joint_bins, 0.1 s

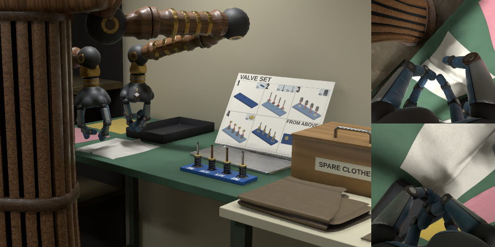R joints 64 91 -111 134 75 -70 17, 487 -251 904, 4 5 -100, 57 82 7, 10, tips 0 -13 176, -26 0 114, 0 17 180, 8 0 159. L joints 8 74 -100 128 71 -88 -4, 322 -133 904, -4 -6 -100, 57 82 -8, 63, tips 0 46 178, 3 0 157, 0 -36 179, -26 0 177. Torso joints 337. Base. Camera -1744 -708 1377, 97 11 -20, 12 -99 0

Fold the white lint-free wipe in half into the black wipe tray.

128 128 128 128 128 128 128 31 128 126 129 128 128 128 128 129 129 125 128 130 128 128 128 128 128 128 128 92 128 128 128 130 128 130 128 126 129 126 128 129 128 128 128 128
